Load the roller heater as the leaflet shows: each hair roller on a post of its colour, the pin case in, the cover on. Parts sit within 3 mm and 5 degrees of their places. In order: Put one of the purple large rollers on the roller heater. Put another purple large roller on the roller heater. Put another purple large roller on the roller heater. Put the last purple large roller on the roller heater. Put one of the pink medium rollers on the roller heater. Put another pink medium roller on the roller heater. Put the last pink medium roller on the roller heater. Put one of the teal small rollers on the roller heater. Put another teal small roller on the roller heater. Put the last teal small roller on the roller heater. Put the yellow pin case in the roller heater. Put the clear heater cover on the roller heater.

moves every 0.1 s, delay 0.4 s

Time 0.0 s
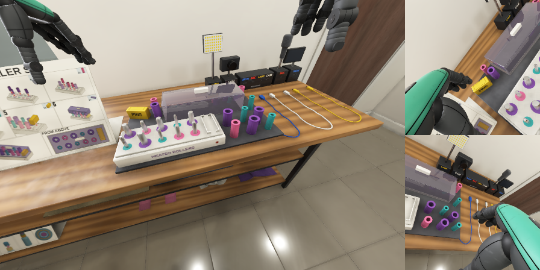C544 R537508308500600500518500598096t515488623i521606624m504606625r487607622l472604602e602493244 L427518325500600499482499402096t515512623i521394624m504394625r487393622l472396602e376522254

hold
B502499505
B505497516
B511494532
L500500501 B516491548
B521489560
B523488568
B525487573
B525487573
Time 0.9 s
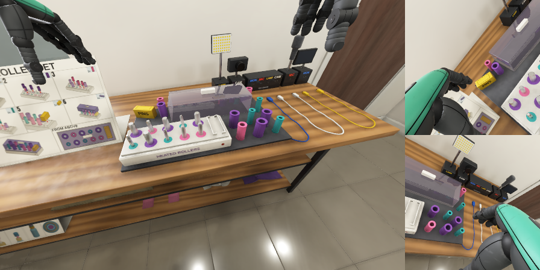C544 R537508308500600500518500598096t515488623i521606624m504606625r487607622l472604602e602493241 L427518325500600499482499402096t515512623i521394624m504394625r487393622l472396602e377523256

B524488568
B520490560
B516491548
B511494532
B505497515
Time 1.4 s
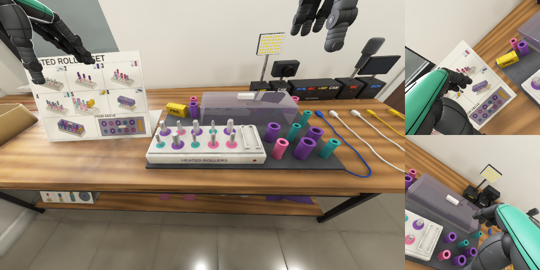C544 R537508308500600499518501598096t515488623i521606624m504606625r487607622l472604602e602493240 L427518325500600499482499402096t515512623i521394624m504394625r487393622l472396602e377522256

hold
hold
hold
hold
hold
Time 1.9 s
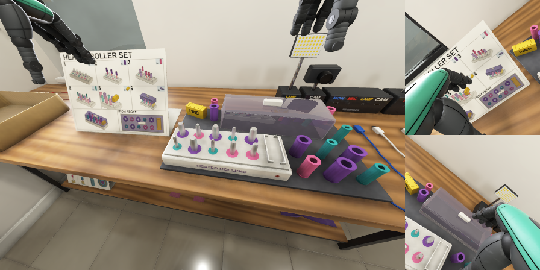C544 R537508308500600499518501598096t515488623i521606624m504606625r487607622l472604602e601492243 L427518325500600499482499402096t515512623i521394624m504394625r487393622l472396602e376522254

Rr500499500
Ri501500500m501500500r500482501l500495503
Ri502500500r501452490l503467506
Rm502500500r502437461l507440489
Ri502500500r502456449l507442460
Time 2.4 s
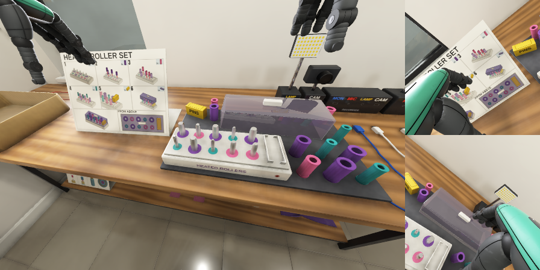C544 R537508308500600499518501598096t515488623i521606624m504606625r487607622l472604602e601493244 L427518325500600499482499402096t515512623i521394624m504394625r487393622l472396602e376522254

Rr501482461l502470454
Rr501498480l500494469
Rl501502489
Rr500500495l501500496
Rr500500498 Lr500501500
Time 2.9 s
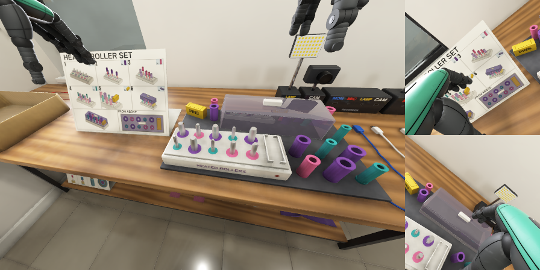C544 R537508308500600500518501598096t515488623i523605624m506606625r489541579l478538580e602493244 L427518325500600499482499402096t515512623i521394624m504394625r487393622l472396602e376522254

Rl500500499 Li501500500m501500500r500518501l500505503
Li502500500r500547490l503533506
Li502500500m502500500r502563461l507560489
Lr503545449l507558460
Lr502519457l502530455
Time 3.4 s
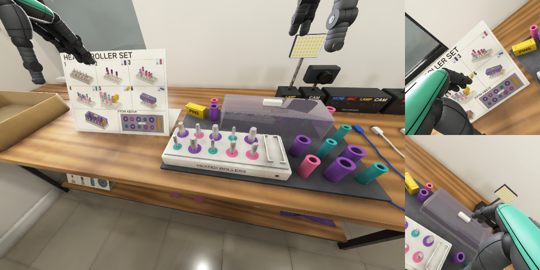C544 R537508308500600500518501598096t515488623i524605624m506606625r490540566l479539560e602493244 L427518325500600499482499402096t515512623i521394624m504394625r488394622l472396602e376522254

Lr501502480l501506471
Lr500500494
R501500499t500502501i500495501m500498500 Lr500500498
R508506499t500507501i500489501m500492500 Ll501500498
R517514499500501500500t500511501i500486501m500488500 Lr500500499
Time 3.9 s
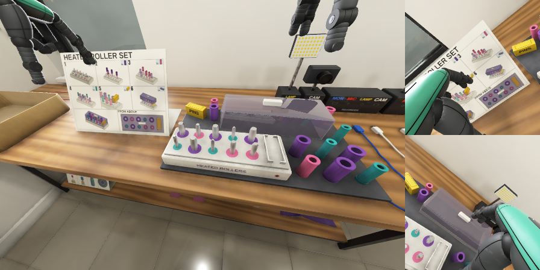C544 R537508308500600500518501598096t515488623i524605624m506606625r490540566l479539560e602493244 L427518325500600499482499402096t515512623i523394624m506394625r490460570l478462567e376522254

R528525498500502500500t500512501i500488500m500488500 Ll501500498
R536532497500502500500t500512500i500489500m500488500 Ll500500498
R541536497500502500500t500512500i500489500m500488500
R542537497t500512500i500489500m500488500
R542537497500502500500t500512500i500496500m500488500
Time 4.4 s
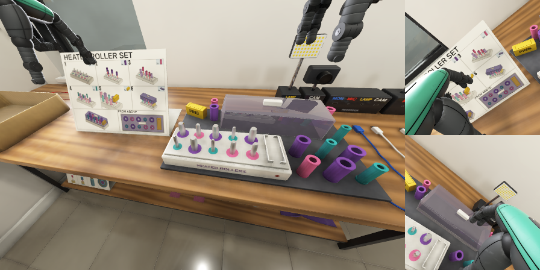C544 R542512308500600500519500598083t515497624i524592626m506597625r490540566l479539560e604495242 L427518325500600499482499402096t515512623i523394624m506394625r490460567l479461562e377522254

R541537497t500509500i500495500m500495500
R541537497500502500500t500503500m500495500
R541538497t500502500
R540539497500502500500t500506499i500496499m500495499r500500499
R539538497t500501500i500499500m500499500r500501500
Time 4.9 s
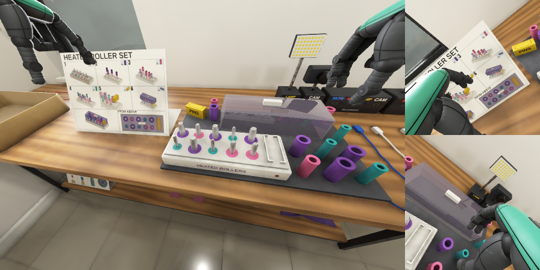C544 R563531306500600500522500598049t515515625i524579626m506578625r490540566l479539560e618509230 L427518325500600499482499402096t515512623i523394624m506394625r490460566l479461560e376522254

R536535498500502499500
R531532498t500498500
R522526498500501500500
R514519499500501500500
R506510500
